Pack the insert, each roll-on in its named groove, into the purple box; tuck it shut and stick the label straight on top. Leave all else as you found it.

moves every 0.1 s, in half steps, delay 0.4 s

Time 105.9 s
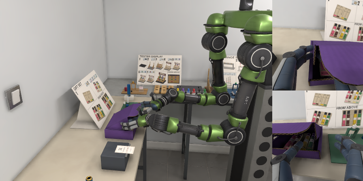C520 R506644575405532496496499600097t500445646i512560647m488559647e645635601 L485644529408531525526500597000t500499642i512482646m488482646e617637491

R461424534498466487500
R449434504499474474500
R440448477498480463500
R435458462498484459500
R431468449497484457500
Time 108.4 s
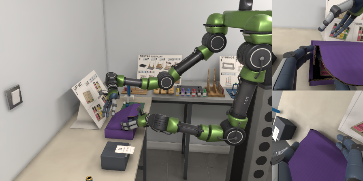C520 R461639547485584447453541578100t500441646i512559647m488558647e548603596 L485644529408531525526500597000t500499642i512482646m488482646e617637491

R507530501501500502500
R510540502
R512542501499500503500
R513532500499500503500
R513522498
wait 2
Lt500496498
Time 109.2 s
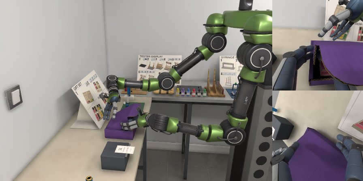C520 R463645548484583447452540578100t500441646i512559647m488558647e550605596 L485644529408531525526500597000t500499642i512482646m488482647e617637491

hold
hold
Lt500498499i500501500m500502500
L501498497t500501500i500501500m500501500
L500498496t500502500i500498500m500499500
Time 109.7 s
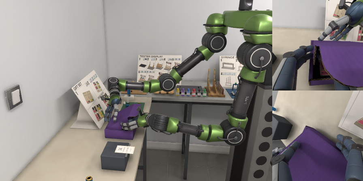C520 R463647548483583447453541578100t500441646i512559647m488558647e551606596 L485644529408531525526500597000t500499642i512482647m488482647e617637491

L501498493t500503500i500497500m500497500
L504500494t500503500i500495500m500495500
L514500491t500514501i500492500m500491500
L533498486t500523502i500493500
L556498482t500520502i500497500m500497500
L576496479t500511502i500502500m500502500
L592494480m500504500
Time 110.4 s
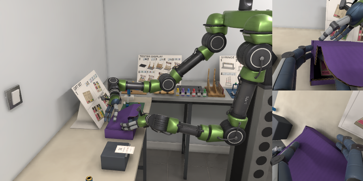C520 R463647548483583447453541578101t500441645i512559647m488558647e551606596 L485644528408531525526500597011t500505643i512477647m488477647e618637491

L600490487i500503500
L602486500
L595474523498502492500
L585462548494502483500
L567448570493502477500
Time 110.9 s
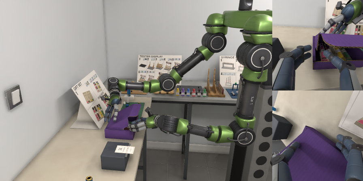C520 R464647547483583447452541578101t500441645i512559647m488558647e551606596 L500644524408531525526500597031t500524645i512476647m488476647e632638490

L551440584492502473500
L529436593493504472500
L513438596493504472500
L499448587492504475500
L492460572495502480500
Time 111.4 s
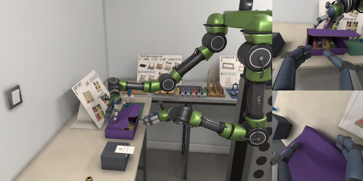C520 R464647547483583447452541578101t500441645i512559647m488558647e551606596 L516636534413542524527501596030t500524645i512477647m488477647e642637488

Rt500501500 L493474545496502487500
hold
Rt500502500
Ri500499499 L503498501
hold
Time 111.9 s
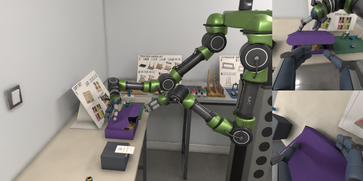C520 R463647548483583447452541578102t500440645i512559647m488558647e551606596 L516627550421556524529500596030t500524645i512477647m488477647e625638492

hold
L491510504t500495500i500505500m500505500
L479518508
L471524509t500495500i500505500m500505500
Rt500502501 L471528509t500495500i500505500m500506500
L472532507t500499500i500501500m500501500
